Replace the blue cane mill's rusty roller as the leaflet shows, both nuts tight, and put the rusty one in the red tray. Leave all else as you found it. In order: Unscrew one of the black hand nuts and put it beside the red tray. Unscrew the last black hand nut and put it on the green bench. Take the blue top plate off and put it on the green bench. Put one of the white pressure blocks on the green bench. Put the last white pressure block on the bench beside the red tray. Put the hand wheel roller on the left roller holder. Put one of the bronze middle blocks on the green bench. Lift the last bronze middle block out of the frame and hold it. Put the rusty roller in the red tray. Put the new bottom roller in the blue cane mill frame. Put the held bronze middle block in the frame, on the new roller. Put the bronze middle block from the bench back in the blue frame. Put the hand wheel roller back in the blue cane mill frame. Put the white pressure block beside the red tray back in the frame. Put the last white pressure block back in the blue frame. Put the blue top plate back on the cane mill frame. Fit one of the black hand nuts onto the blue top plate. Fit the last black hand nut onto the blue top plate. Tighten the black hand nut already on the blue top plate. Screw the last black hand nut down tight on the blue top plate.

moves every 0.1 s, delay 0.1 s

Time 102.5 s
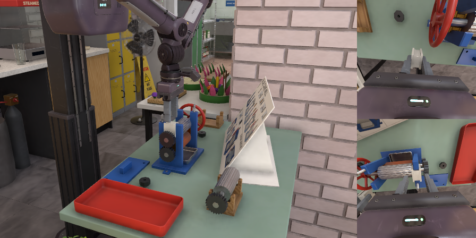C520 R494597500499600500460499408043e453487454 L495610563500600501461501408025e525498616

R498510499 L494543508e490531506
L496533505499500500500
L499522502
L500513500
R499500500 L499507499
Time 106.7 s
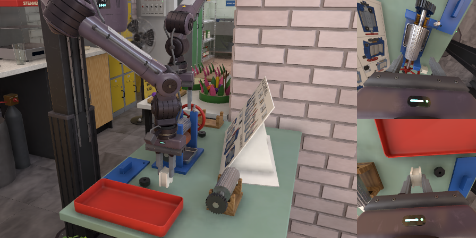C520 R491627461499600501407499538025e437509446 L500594521501600500403500525070e523487580

R499508502 L501535498499505500500
R499504502 L500529503
R499504502 L499521502
R499502501 L499515501
L499511502
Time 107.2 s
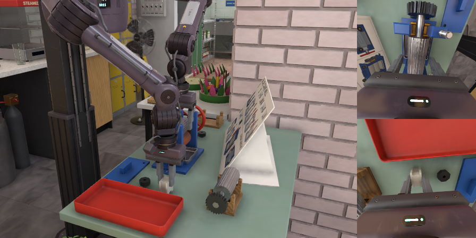C520 R491633461500600500408500540025e437512448 L501610517500600500408500539070e519496573

L500505501
hold
hold
R499502501500500500518 L499499501500500500460
L500500501500500500460
L500500501500500500460
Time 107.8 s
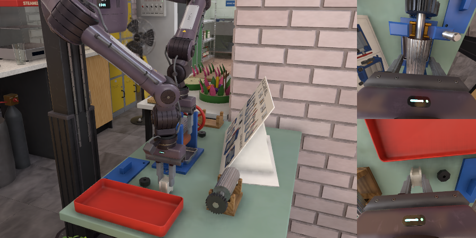C520 R491633461500600500408500540026e438513448 L501613517501600500408500539070e519498573

hold
L499499501499500500460
L500499501499500500460
L500497501500500500490
R500498501 L500488501500500500490
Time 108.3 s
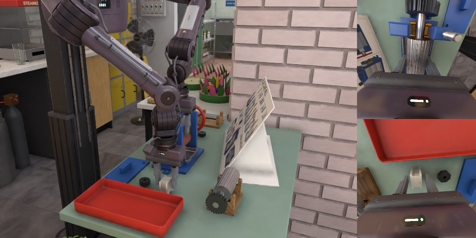C520 R491634461500600500408500539043e438513448 L501613517500600500408500539049e519498573

L499477501499500500490
L499466501
L499457502
L499456501
R498497501 L500459503
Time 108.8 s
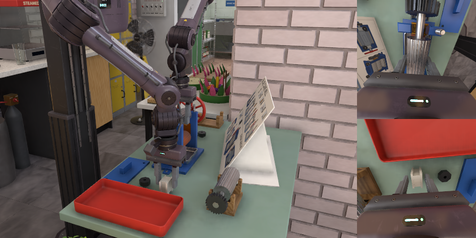C520 R491634461500600500408500539043e437513448 L501602517500600499408500539049e521491576

R499487501 L504462512501495500500
R500473502500501500500 L509464523501489500500
R500460508499508500500 L516476539501482500500e509483537
R500453517499517500500 L521489552501476499500
R501454529500530500500e498487495 L523496559501473500500
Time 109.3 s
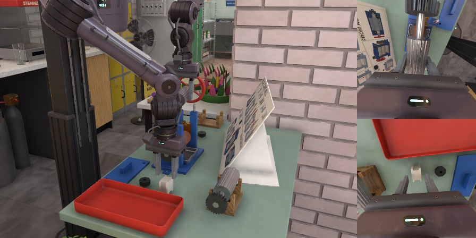C520 R491623462500600500410500544043e435507444 L505584526500600499403500523049e526480589

R502457539500543501500e504493501 L523498558501472500500
R502459543500549501500e508498504 L522506556501473500500
R502461544500550500500e512501507 L521514553501475500500
R502463543500550500500e516502510 L520519551501476500500
R502467543501550501500e520501513 L520521548501476500500
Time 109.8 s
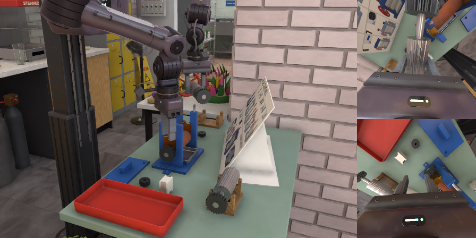C520 R493600482501600499467501594043e435504443 L518589557500600499404500472049e526482621

R501484539501545501500e522500515 L519523549501476500500
R500504532500537500500e523496516 L519523549501476500500e485516534
R499521519500524500500e517500514 L519523549501476501500e484517531
R499531506e508509510 L519523549501476501500
R498535500 L518522548501476500500
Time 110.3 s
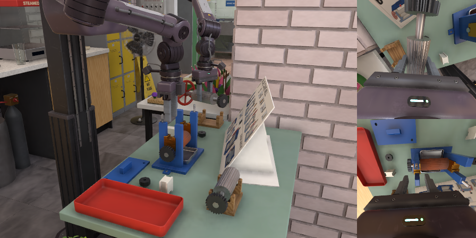C520 R494598501500600499540501592043e446505451 L531605586500600499431499428049e515491646

R498534498 L517521546501477500500
R498528499e499519508 L514516537501481500500
R497521499 L510509527501487500500
R498514499 L505502514501493500500
R498510499
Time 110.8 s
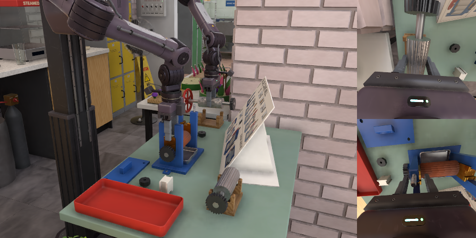C520 R494613500499600500539500592043e445513454 L540617607501600500460500408049e511493652

R498506499
hold
R498499500
L498495500500500501500
hold
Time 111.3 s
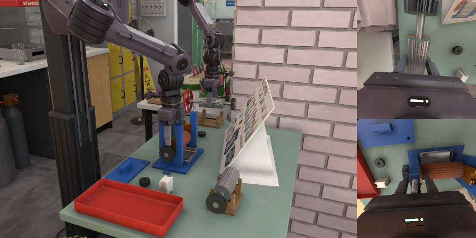C520 R494616500500600500539500592043e445514455 L540617607501600500460500408049e511493652

R498499500500500500460 L498495500500500501504
R498499499500500500460
R498499499500500499460
R498499499500500499461
hold
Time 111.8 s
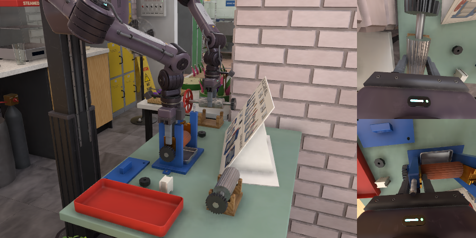C520 R494615500500600500539500592026e445514455 L540617607500600499460500408049e511493652

hold
R498499500 L498496500501500501500
R498489500 L497501499501500503500
R498475500 L496508498502499505500
R498463500 L497514498
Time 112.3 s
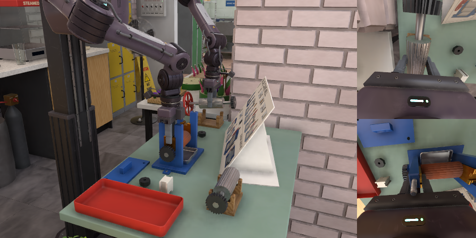C520 R494614500500600500539500592026e445513454 L540618607499600500460500408049e511494651

R499456500e503478493 L497517499
R499452500e508467494 L497514501
R498451500e510458495 L498507501
R498452500e508458497 L499502500
R499454499e507454499
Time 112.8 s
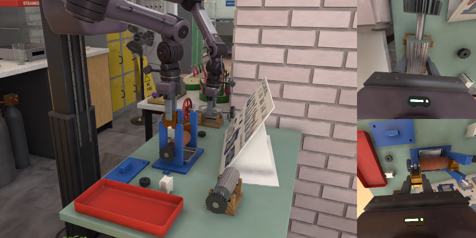C520 R494589500501600500539500592026e447494449 L540627607495600502461499408049e515499644

R500466493500487500500e502458498
R501481485500470501500e497473497 L498499501
R503502478500459500500e495487496
R503522474500453500500
R503533473500449500500
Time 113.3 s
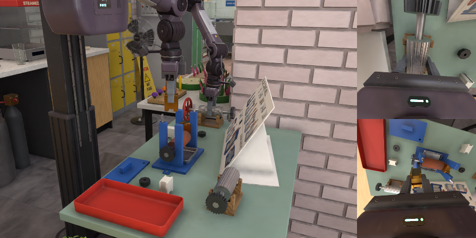C520 R495579495500600500502500600026e446481448 L540627607495600501461499408049e515499644

R502539473500447500500
R502544475500448499500
R502547476500451499500
R502546481500462499500
R501543488500477499500e503535507
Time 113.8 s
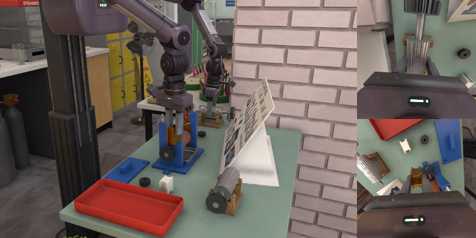C520 R497605479499600500415499553026e448490449 L540627607495600501461499408049e515499644

R499541495499489499500e501539508
R497540499e504533512
R498535501e508526515
R498529501e504524513
R499519501e501520509
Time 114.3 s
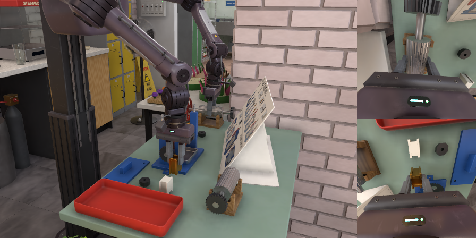C520 R498627477500600500408500540026e449507455 L540627607495600501461499408049e515499644

R498510500e499513505
R498504500e500508504
R498503500
R499502500
hold
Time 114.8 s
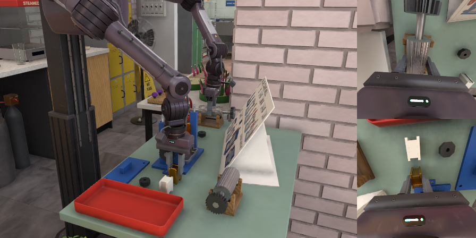C520 R498633477500600500408500540026e448511456 L540627607495600501461499408049e515499644

hold
R498500499500500500540 L498503500500501499521
R498500499500500500540
R498500500500500500540 L497501501500500499500
R498500500500500500540 L497500501
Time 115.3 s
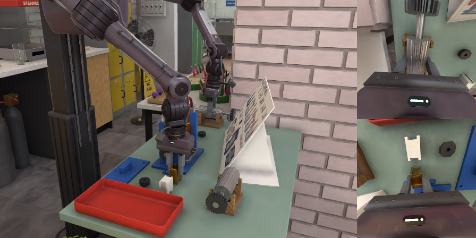C520 R498633477500600500408500540027e448511456 L539628607495600501461500408056e515499644

R499500500500500500536
hold
hold
R498499499
R498497499 L499496500
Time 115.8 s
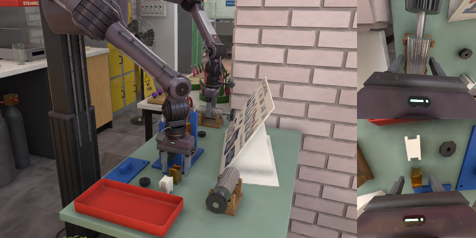C520 R498633478500600500408500540070e448511456 L539628607496600501461500408070e515499644

R498492500 L499489500
R499487500 L499481500
R499481500 L498473500
R497474499 L497466497
R492464497 L494462489
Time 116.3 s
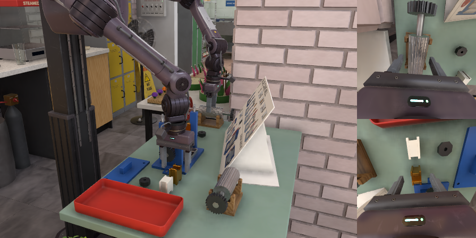C520 R498628477500600500408500540070e447508454 L539621607496600501461500408070e513496648

R485458493 L489463478
R476459488e478472476 L483472465
R468462485e473471476 L480480455500500499500
R465464483e466476477 L479485451
R464464483e463480480 L479485451500500499500
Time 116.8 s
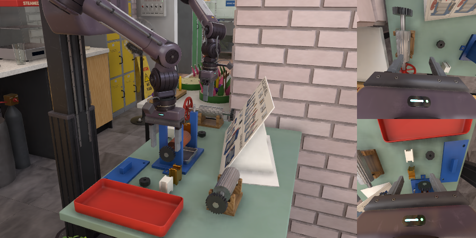C520 R488607473500600500408501540070e436494442 L533604593497600501461500408070e513491648

R466465485e463479483 L478485452
R469469487 L479485453
R477477490 L479485453500500499500
R485485494 L479485453
R493493497 L479485453e513498456
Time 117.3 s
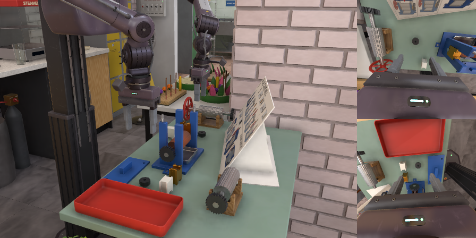C520 R472590465500600500408500540070e416484433 L522596566499600501461500408070e523492631

L479485453499501500500
L479485453499501499500
L480491457
L484506466
L489521477
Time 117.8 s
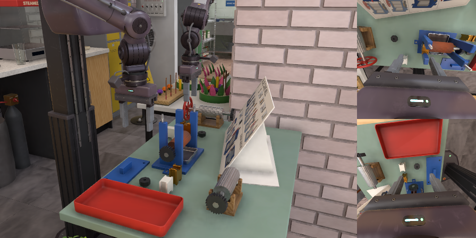C520 R470589464500600500408500540070e414484433 L511589540500600500460500408070e527493606

R499499502 L495530490
L499534499499500499500
L500535502
L500532502e496514492
L500525501
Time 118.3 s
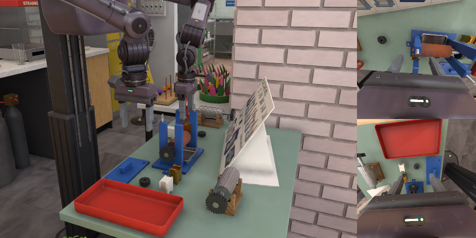C520 R470588464500600500408500540070e414484433 L508605533500600500461500408070e525502597

L499518501
L499512501
L500508501
hold
L499501502
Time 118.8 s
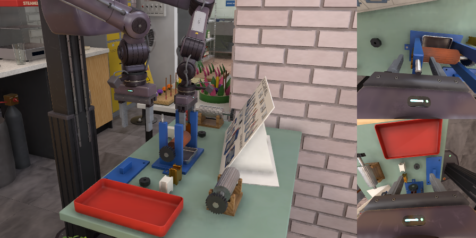C520 R470588464500600500408500540070e414484433 L508615533501600500460500408070e523506595

hold
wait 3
R500499502
hold
hold
L500499501500500500460
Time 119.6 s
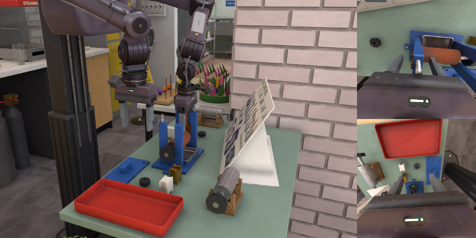C520 R470588465500600500408500540070e414484433 L508616534501600500460500408070e523507595

L500499501500500500460
L499499501500500500460
hold
L499500501500500500460
L500500501500500500460
L500499501500500500469
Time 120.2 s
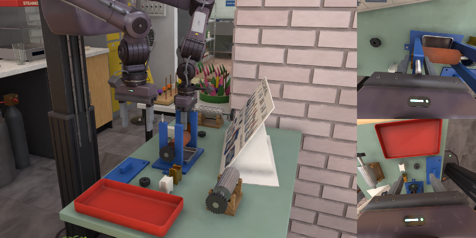C520 R470588465500600500408500540070e414484433 L508616533501600500461500408031e523507595

hold
hold
hold
L499500502
hold
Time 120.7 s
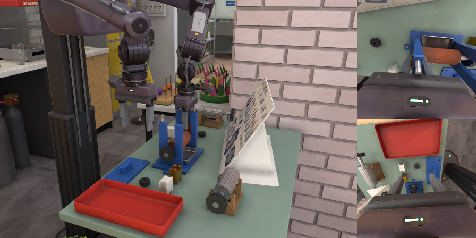C520 R470588465500600500408500540070e414484433 L508615533500600500461500408026e523507595

L499499502
L499490502
L499477501
L499464501
L499456501
R499499502 L499453501
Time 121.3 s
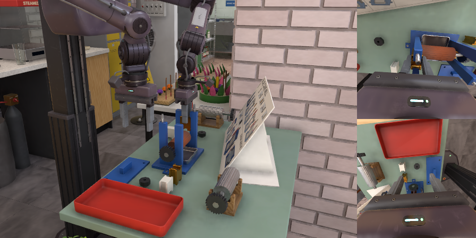C520 R471589464500600500408500540070e414484433 L508607533500600500461500408026e525503597

L498452501
R504499509 L499453501e504467501
R510499519 L499454502
R517498531 L502460510
R523498542 L504471522e501469521
